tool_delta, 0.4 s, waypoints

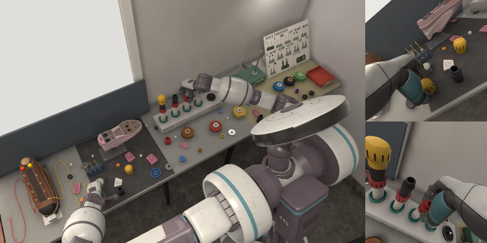R 38 1235 1063, -1 100 1, -51 -1 86, 34, tips 21 29 153, 34 84 155, 9 84 155. L -411 1361 490, 0 100 1, 48 1 -88, 46, tips 22 -25 153, 34 -91 155, 9 -91 154. Base. Camera 1403, 1 81 58, 100 -1 0

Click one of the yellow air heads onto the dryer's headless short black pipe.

R499500496500500500504t500497499i500504500m500504500 L500500500500500500488t500497500i500507500m500508500 B501500500
